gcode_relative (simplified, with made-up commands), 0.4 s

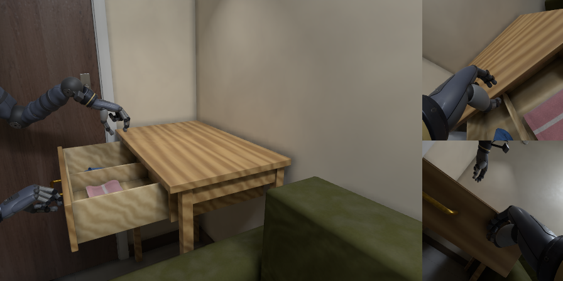R 359 -73 718, 76 22 -62, 59 18 79, 5, tips 15 37 124, 24 57 125, 6 57 126, -10 40 66, -21 39 60. L 584 152 880, 20 0 -98, -98 4 -20, 35, tips 15 -22 124, 24 -72 126, 6 -72 125, -10 -40 66, -22 -39 60. Base. Camera 469 -963 1144, 40 87 -28, 91 -42 0

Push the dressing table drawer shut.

T1 G91 G1 X38.4 Y3.2 Z-0.3 A0.0 B0.0 C0.0 S5.5
T2 G91 G1 X0.0 Y0.0 Z0.0 A0.0 B0.0 C0.0 S35.2
